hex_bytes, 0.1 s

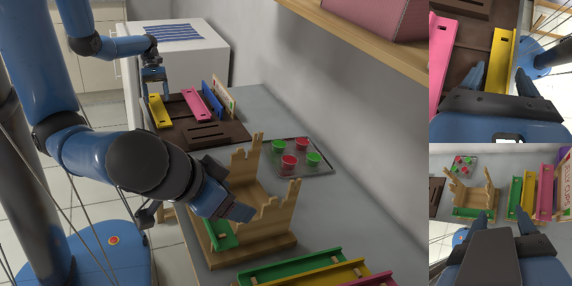R 52 419 402, 59 70 40, 56 0 -83, 64. L -195 666 1173, 21 78 -60, -94 0 -33, 69. Base. Camera 738, 3 60 80, 100 -5 0

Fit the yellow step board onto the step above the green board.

8008008008008008005097DA802878800800800446800800800
